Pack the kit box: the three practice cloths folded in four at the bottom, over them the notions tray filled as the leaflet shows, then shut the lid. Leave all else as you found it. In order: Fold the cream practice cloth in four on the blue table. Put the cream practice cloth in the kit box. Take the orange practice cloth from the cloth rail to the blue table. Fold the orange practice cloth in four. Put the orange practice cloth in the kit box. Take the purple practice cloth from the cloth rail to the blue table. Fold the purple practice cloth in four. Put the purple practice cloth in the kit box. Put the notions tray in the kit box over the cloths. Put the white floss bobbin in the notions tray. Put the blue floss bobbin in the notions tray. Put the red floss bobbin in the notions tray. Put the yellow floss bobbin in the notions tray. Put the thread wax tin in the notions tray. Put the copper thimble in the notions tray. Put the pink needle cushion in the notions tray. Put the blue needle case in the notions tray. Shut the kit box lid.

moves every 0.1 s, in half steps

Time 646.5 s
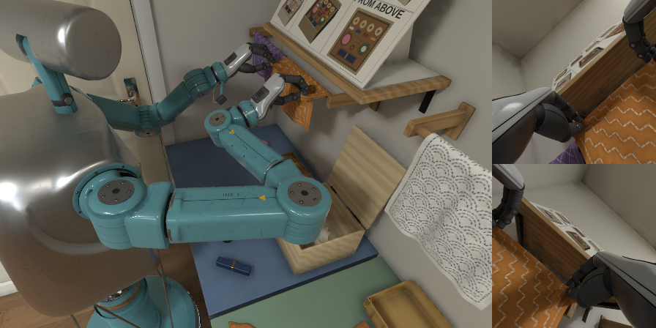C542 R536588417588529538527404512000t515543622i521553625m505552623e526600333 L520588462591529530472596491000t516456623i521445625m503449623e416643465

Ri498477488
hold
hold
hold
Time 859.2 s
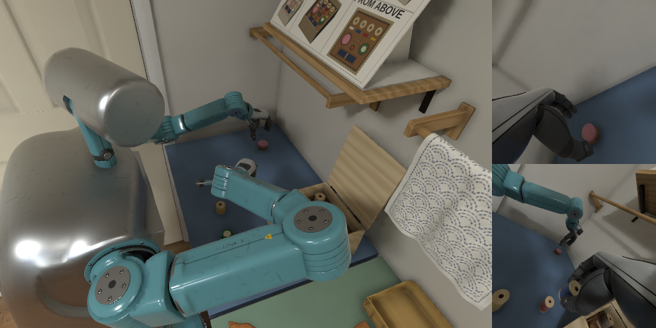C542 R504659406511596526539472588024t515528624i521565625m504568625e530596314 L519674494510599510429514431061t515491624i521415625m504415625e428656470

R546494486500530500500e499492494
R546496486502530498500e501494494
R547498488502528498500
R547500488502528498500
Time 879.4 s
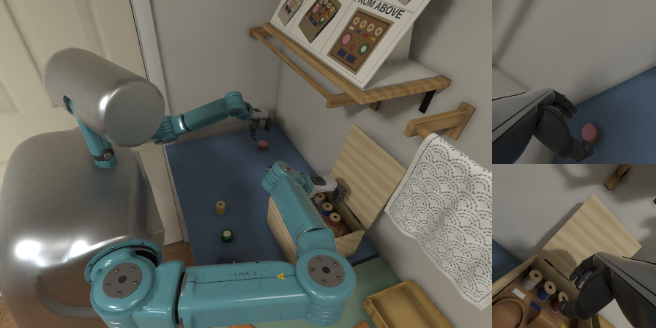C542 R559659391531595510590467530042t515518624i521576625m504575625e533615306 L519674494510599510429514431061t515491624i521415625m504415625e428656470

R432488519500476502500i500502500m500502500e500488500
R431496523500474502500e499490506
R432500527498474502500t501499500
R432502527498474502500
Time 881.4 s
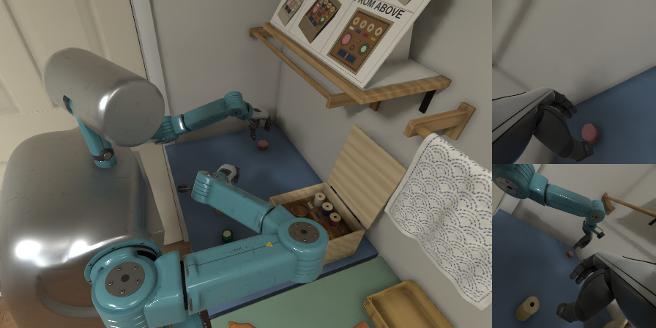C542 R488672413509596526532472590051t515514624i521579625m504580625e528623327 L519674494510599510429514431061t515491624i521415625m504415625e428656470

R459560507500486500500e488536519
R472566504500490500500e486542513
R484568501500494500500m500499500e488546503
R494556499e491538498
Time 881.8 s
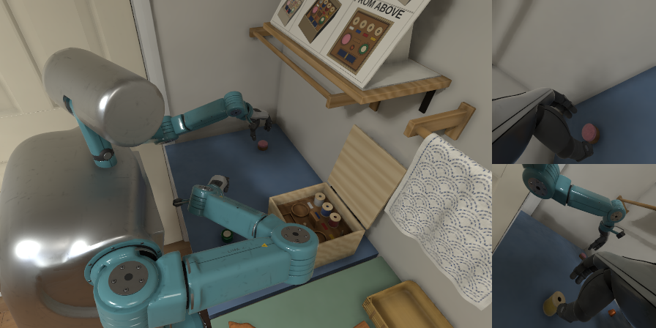C542 R481685414507596526525473593051t515514624i521579625m504580625e526631330 L519674494510599510429514431061t515491624i521415625m504415625e428655470

R498540500t500501500
R500528500t500505500i500497500m500499500
R500520500t500502500i500498500m500498500
R500516500t500504500i500497500
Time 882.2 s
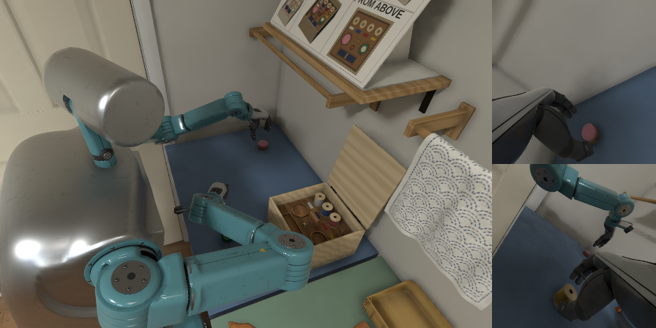C542 R481692414507596527525472593047t515517624i521578625m504579625e525636329 L519674494510599510429514431061t515491624i521415625m504415625e428655470

R502514500t500499500i500501500m500499500
R502510500i500500501
R500508500t500499500
Ri500499500
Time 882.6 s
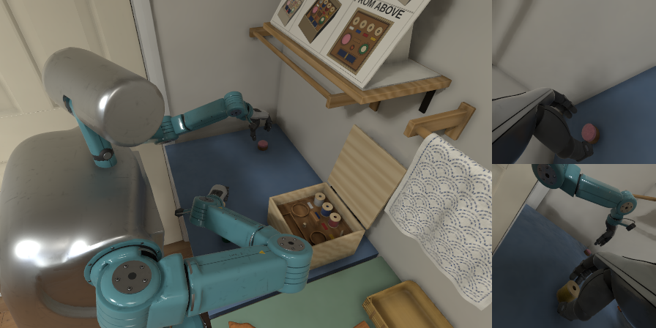C542 R481694414507596527525472593047t515516624i521578626m504578625e524638329 L519674494510599510429514431061t515491624i521415625m504415625e428655470

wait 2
Ri500499500
Rt500505500i500496500m500498500
Rt500502500i500498500
Rt500503500i500498500
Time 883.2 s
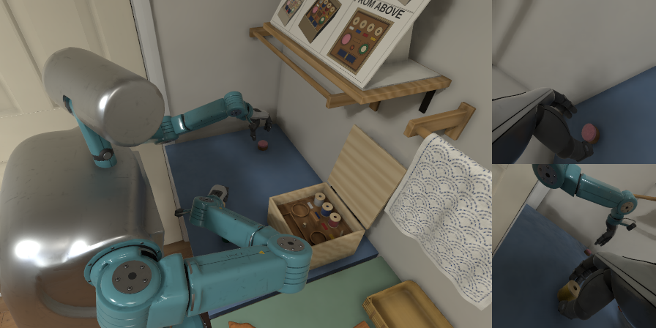C542 R481694414507596527525472593041t515519624i521574625m504576625e524638329 L519674494510599510429514431061t515491624i521415625m504415625e428655470

Rt501508499i500494499m500496499
Rt500501500i500498500m500499500
Rt500505499i500496499m500497499
Rt499500500i500500501m500497500
Rt500503500i500498500m500499500
Rt500499501i500501501m500499501
Ri500499500m500499501
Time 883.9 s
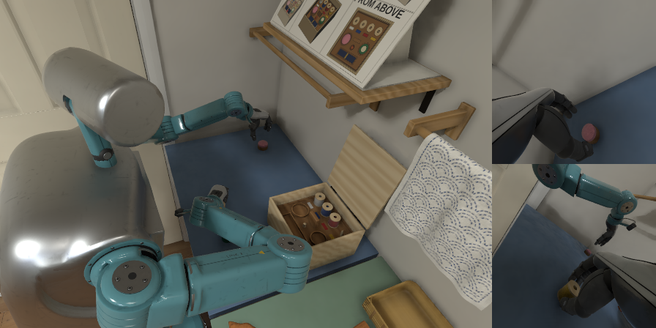C542 R481694414507596527525472593032t515524624i521570626m504572625e524638329 L519674494510599510429514431061t515491624i521415625m504415625e428655470

Rt500503500i500496500m500498500
Rt500502500i500498500m500498500
Rt500503499i500497499m500498499
Rt501508498i500494498m500497499
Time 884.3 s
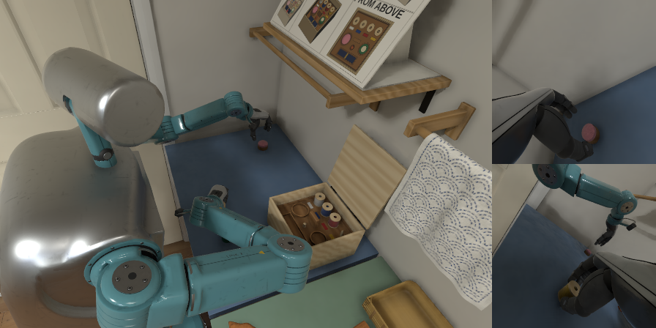C542 R481694414507596527525472593028t515525624i521567625m504570625e524638329 L519674494510599510429514431061t515491624i521415625m504415625e428655470

hold
Rt500505500i500497500
Rt500506499i500496499
Rt500508499i500495499m500497500
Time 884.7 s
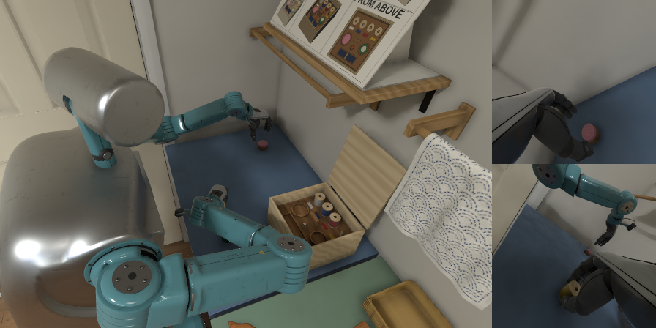C542 R481694414507596527525472593026t515527624i521566625m504569625e524638329 L519674494510599510429514431061t515491624i521415625m504415625e428655470

Rt500509498
Rt501510498i499493499m500496499
Rt501511497i499492498m501495498
hold
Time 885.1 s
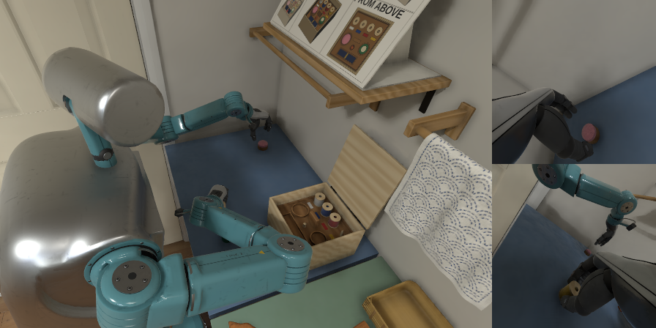C542 R481694414507596527525472593024t515527624i521565625m504568625e524638329 L519674494510599510429514431061t515491624i521415625m504415625e428655470

Rt501512497
Rm500495499
Ri500492498
Rt501513497
hold
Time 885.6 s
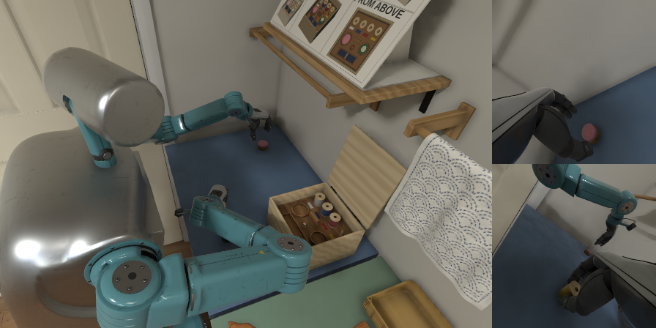C542 R481694414507596527525472593023t515528624i522564625m504568625e524638329 L519674494510599510429514431061t515491624i521415625m504415625e428655470

Rt501513497m500494498
Ri499493498
Rt501513496
R500492500t501514496m501493498
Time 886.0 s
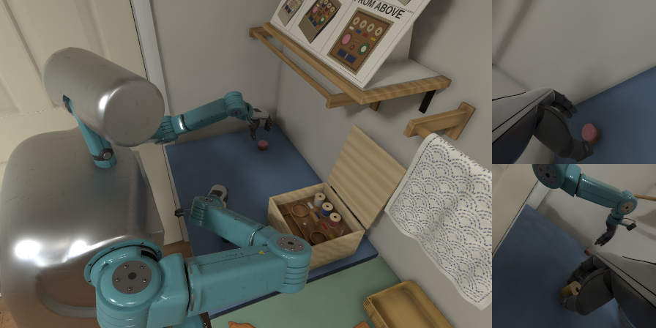C542 R481694414507596527525472593022t516528624i521563625m504568625e524638329 L519674494510599510429514431061t515491624i521415625m504415625e428655470

R500478500
R500460500e509468504
R502444500
R504436499498502500500
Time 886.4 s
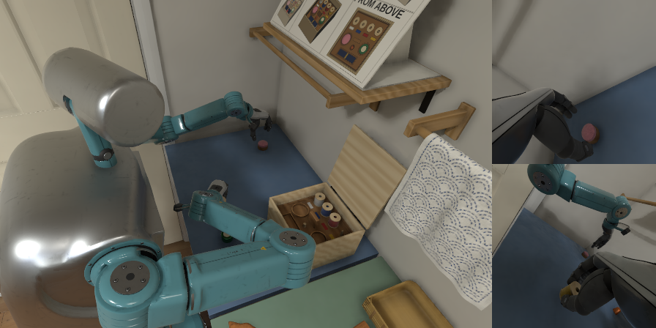C542 R481687414507596527525472593022t516529624i521563625m504568625e526632330 L519674494510599510429514431061t515491624i521415625m504415625e428655470

R508436498498510500500
R518438496498516498500e504458507
R527442494498518498500e507454503
R539448492498518498500
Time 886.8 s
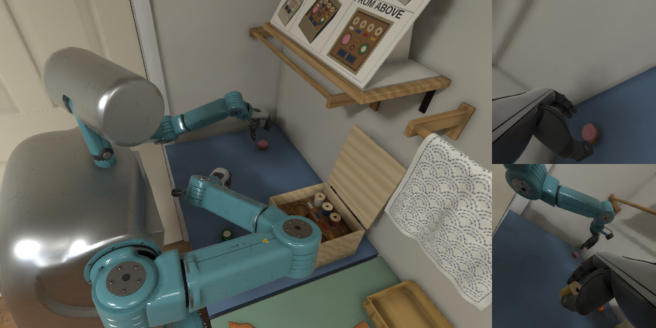C542 R485674413510596525533474590022t516529624i521563625m504568625e527623330 L519674494510599510429514431061t515491624i521415625m504415625e428655470

R547454488496518499500
R550460485495520497500
R552466485498524498500
R554472482502526498500
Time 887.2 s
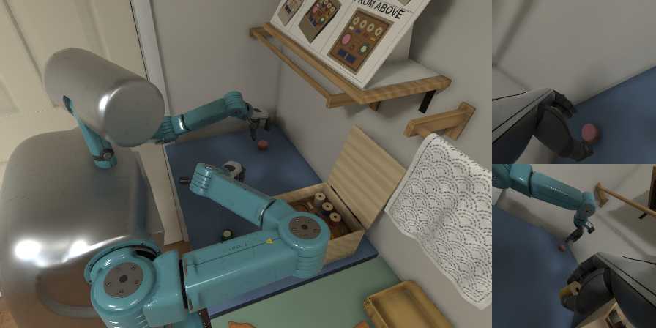C542 R495665410514597521546475585022t516529624i521563625m504568625e529617327 L519674494510599510429514431061t515491624i521415625m504415625e428656470

R557478480502526498500
R557480480502526498500e508484478
R559480479502526498500e507482476
R559484477500526498500e509486474
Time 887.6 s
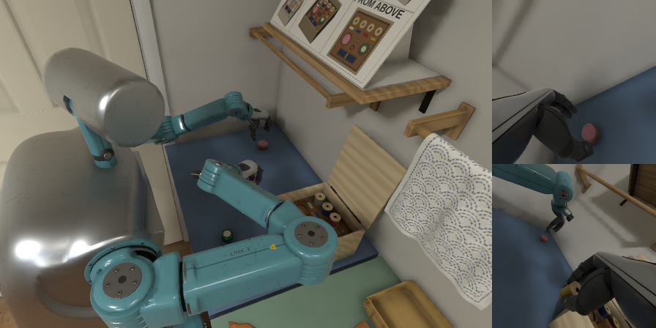C542 R507660405519596519561473574022t516529624i521563625m504568625e531615322 L519674494510599510429514431061t515491624i521415625m504415625e428655470

R561486477500524500500e506492472
R561488477502524500500e506494472
R560492475502526498500
R560496473502526498500
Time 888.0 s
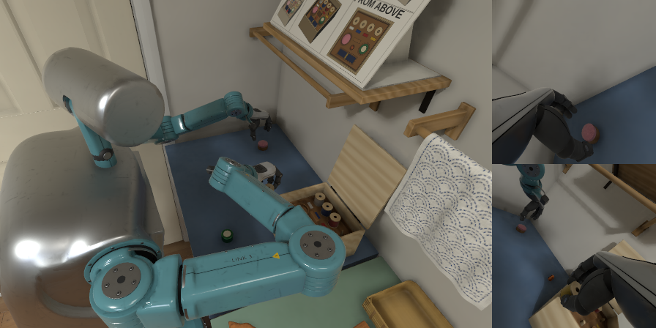C542 R520658400523596516574473562022t516529624i521563625m504568625e532613316 L519674494510599510429514431061t515491624i521415625m504415625e428655470

R559498471502522498500
R559500469501520496500
R558500467501520496500
R556500467502520498500e504496469
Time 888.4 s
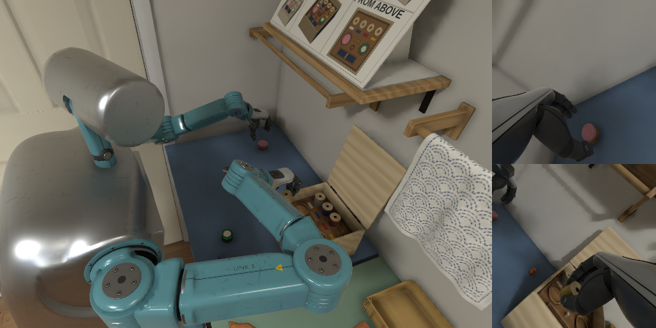C542 R533658393527595513582470549022t516529624i521563625m504568625e533614309 L519674494510599510429514431061t515491624i521415625m504415625e428655470

R556500466502520498500t500514496m500492497e504494469
R556500464499518496500e502496469
R556500466499518496500e500500473
R556500467502520498500e500502473
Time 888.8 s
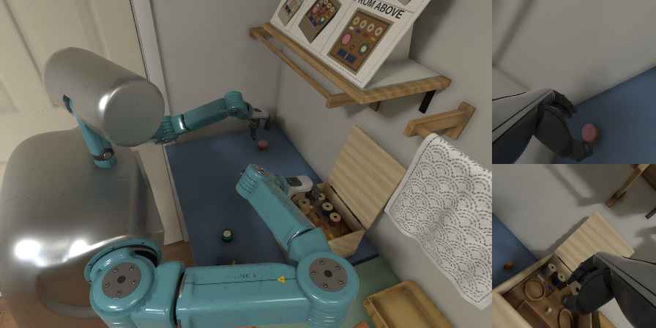C542 R545658386530595509587468538022t515529624i521563625m503568625e533613303 L519674494510599510429514431061t515491624i521415625m504415625e428655470

R559502471502520498500e501502477
R560502473501516496500
R560506475501514496500
R559514479502512498500
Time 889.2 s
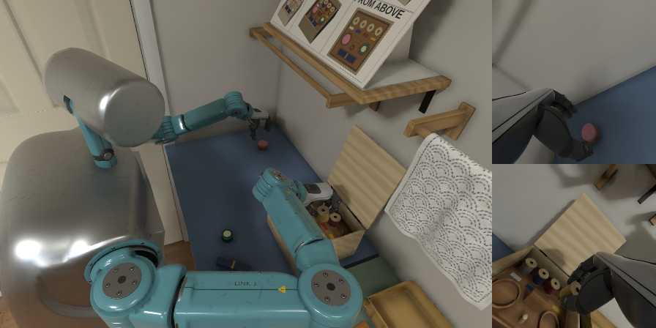C542 R557658380533594506590466526022t515529624i521563625m503568625e533614298 L519674494510599510429514431061t515491624i521415625m504415625e428656470

R560522485502512498500
R556530492500508498500
R549540500500504498500e499516504
R538542506e500516508
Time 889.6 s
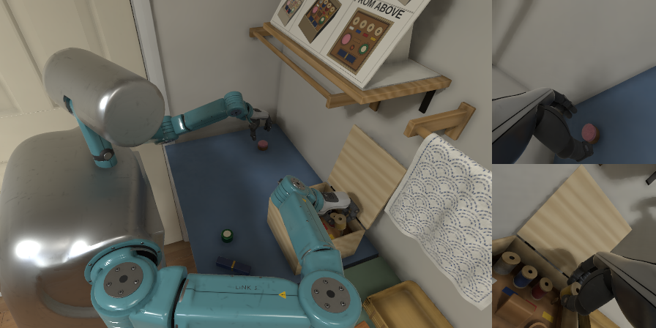C542 R569665378535594504592465521021t515529624i521562625m503568625e533618297 L519674494510599510429514431061t515491624i521415625m504415625e428655470

R524536507e500516508
R513522505
R505510503
hold
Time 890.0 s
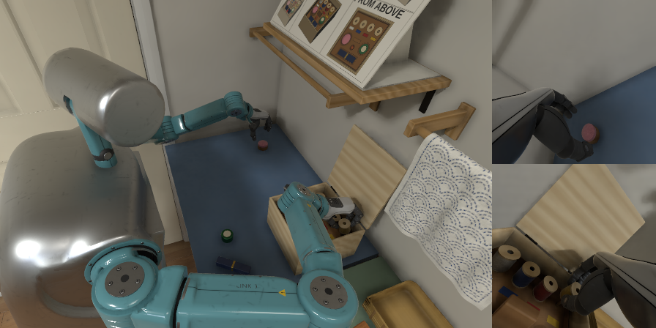C542 R573670379535594505591465520021t515529624i521562625m503568625e533620299 L519674494510599510429514431061t515491624i521415625m504415625e428655470

R500500500
hold
Ri500495499m501492497
R498500500498500502500
R496502501495502507500
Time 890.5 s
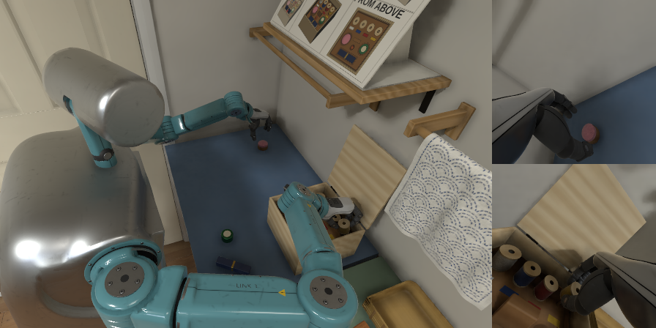C542 R572670379534594504592466521021t515529624i522562625m504568625e533620299 L519674494510599510429514431061t515491624i521415625m504415625e428655470

R498502500496502509500
R498504502497500507500
R500506500499500504500
R500508500
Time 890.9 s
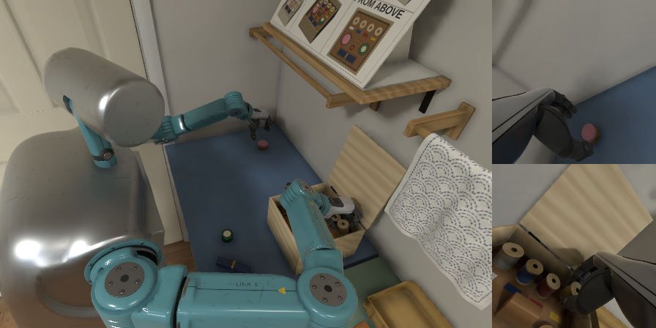C542 R572671379529596502593471521021t515529624i522562625m504568625e533620300 L519674494510599510429514431061t515491624i521415625m504415625e428655470

R500508500
R498510500
R500510500
R500510500
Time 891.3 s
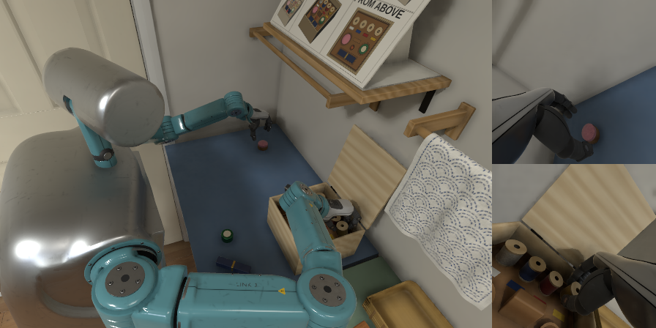C542 R572673379529596502593471521021t515529624i522562625m504568625e533621300 L519674494510599510429514431061t515491624i521415625m504415625e428655470

hold
hold
hold
Rt500507498i499498499m500495498
Rt500499500i500499500m500499500
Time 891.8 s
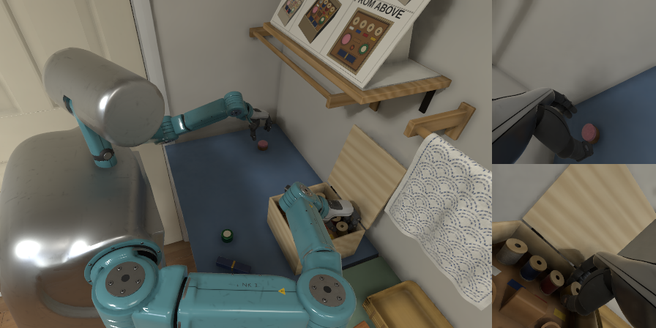C542 R572674379529596502593471521022t515528624i521563625m504568625e533621300 L519674494510599510429514431061t515491624i521415625m504415625e428655470

Ri500501500m500501500
Rt500499500i500502500m500502500
Rt500499500i500503500m500502500
Rt500498500i500503500m500502500
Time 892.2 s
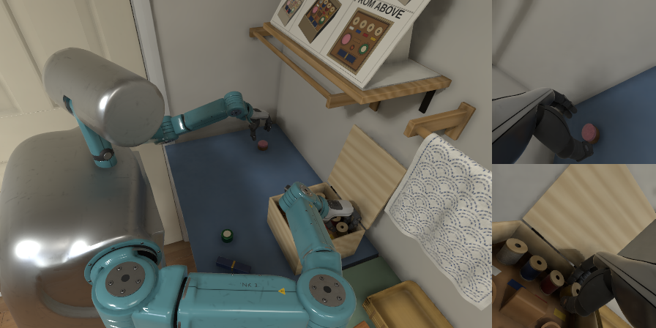C542 R572674379529596502593471521027t515526624i522565625m503571625e533621300 L519674494510599510429514431061t515491624i521415625m504415625e428655470

Rt500498500m500502500
Ri500503500m500501500
Rt500497500i500505500m500501500
Rm501500500
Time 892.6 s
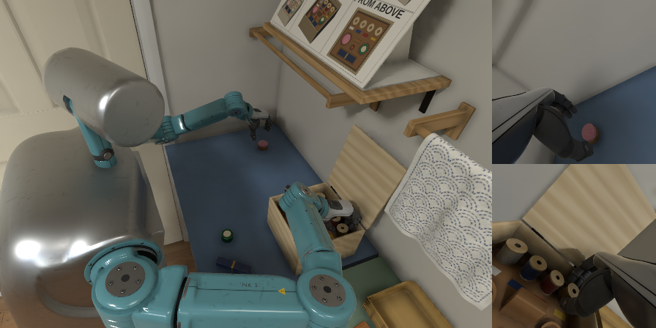C542 R572674379529596502593471521032t515524624i522570625m503572625e533621300 L519674494510599510429514431061t515491624i521415625m504415625e428655470

hold
hold
R498500500
hold
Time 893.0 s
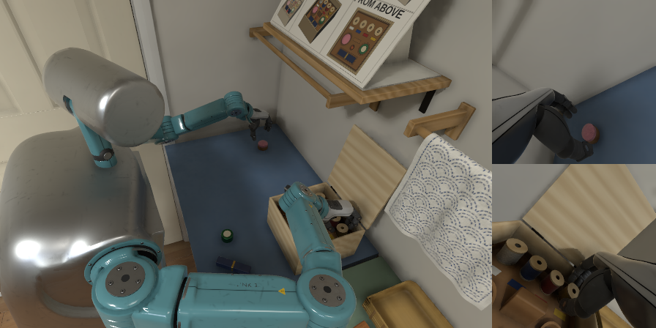C542 R572674379529596502593471521034t515523624i522571625m504572625e533621300 L519674494510599510429514431061t515491624i521415625m504415625e428655470

R498496500
R498492500
R498486498t500499500i500501500
R498478498
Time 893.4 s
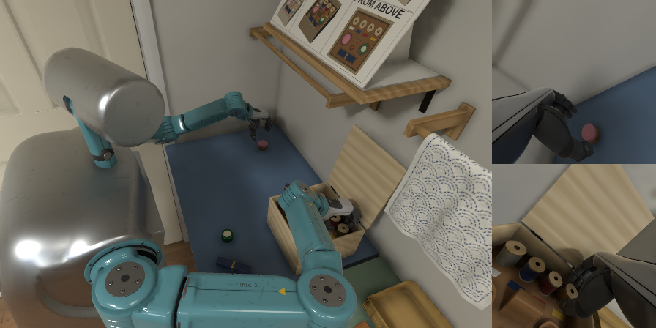C542 R571672379529596502593471520035t515522624i522572625m504572625e533621300 L519674494510599510429514431061t515491624i521415625m504415625e428655470

R498470500t500498500i499502500m500501500
R496464499e502476498
R496472499
R498484498
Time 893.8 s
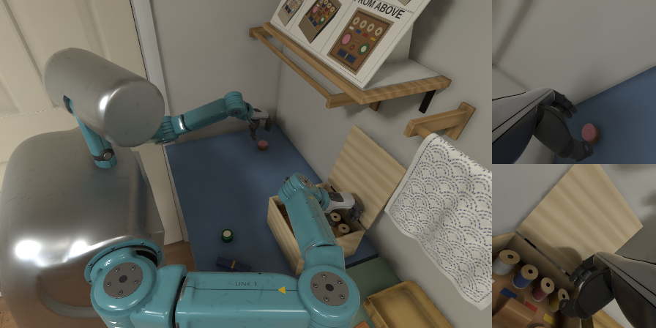C542 R571665379530596502593471521037t515521624i521573625m504573625e533617299 L519674494510599510429514431061t515491624i521415625m504415625e428656470

hold
R500500500
hold
R498500500t500498500i500501500m500501500
R488490503500498502500
R476480503501496504500t500497500i500503500m500503500
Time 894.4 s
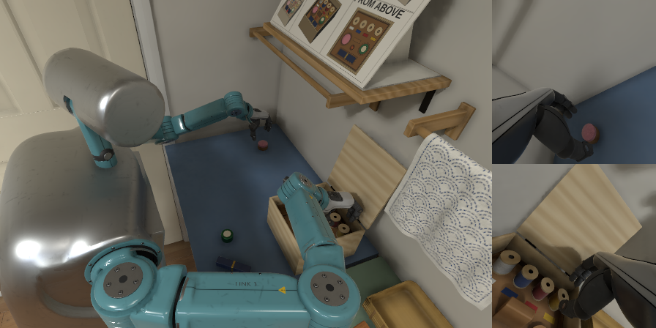C542 R570665379529596502593471521039t515519624i521574625m504574625e533616299 L519674494510599510429514431061t515491624i521415625m504415625e428656470

R460468504503494505500
R446466507504492507500t500497500i500503500m500503500
R439476509502488510500m500502500
R435488510500484510500t500497500i500502500m500503500e499486496
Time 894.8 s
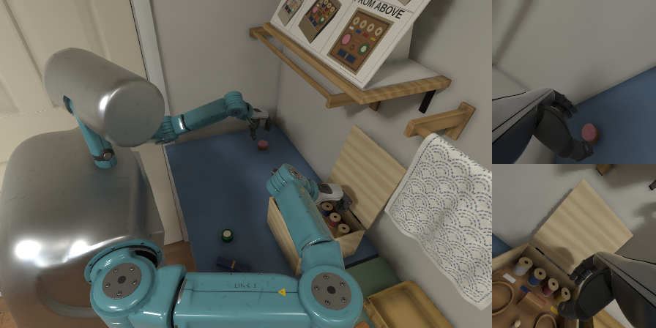C542 R559658380524597506593475526045t515517624i521577625m504577625e533614298 L519674494510599510429514431061t515491624i521415625m504415625e428656470

R432496508498482509500
R430500509495480507500i500502501m500502500
R430502509496478509500
R430502509496478509500t501498500i500502500m500502500
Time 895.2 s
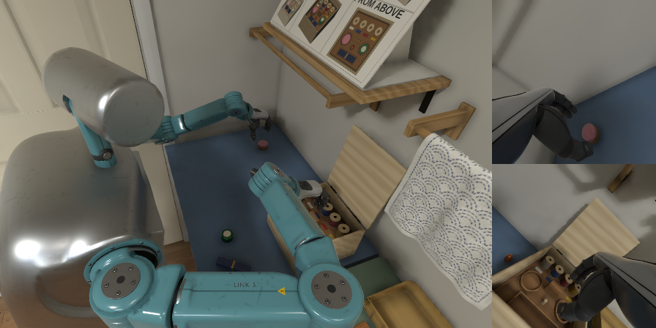C542 R544658382517598507590481540050t515515624i521580626m504580625e533613298 L519674494510599510429514431061t515491624i521415625m504415625e428655470

R432502508496480509500
R430504509495480507500t500498501i500502500m500502500e501492514
R430504509495480507500
R430504509496480509500t500498500m500501500
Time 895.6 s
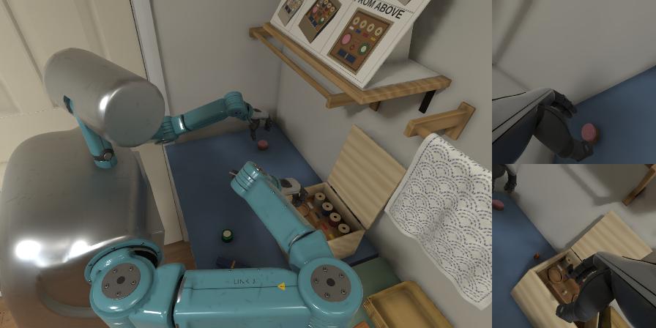C542 R529659384511599506584487553054t515512625i521582626m504582625e533612301 L519674494510599510429514431061t515491624i521415625m504415625e428656470

R432504506496480509500i500501500m500501500
R432506506497478507500
R432512506497480505500
R434520506497482505500e496504531
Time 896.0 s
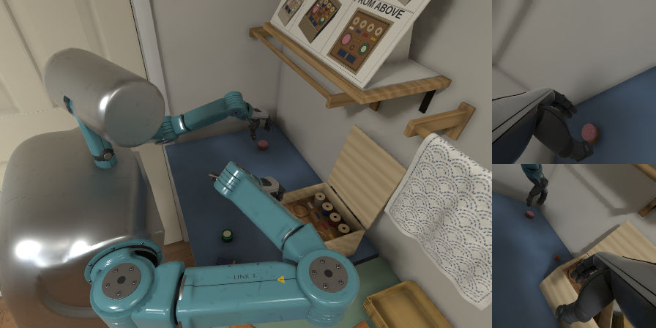C542 R515660386506600505575492565056t515511624i521582626m504582625e533613305 L519674494510599510429514431061t515491624i521415625m504415625e428656470

R434526506497484505500
R436530506497484505500
R440536505495484503500
R444540504497482503500t500499500i500501500m500501500
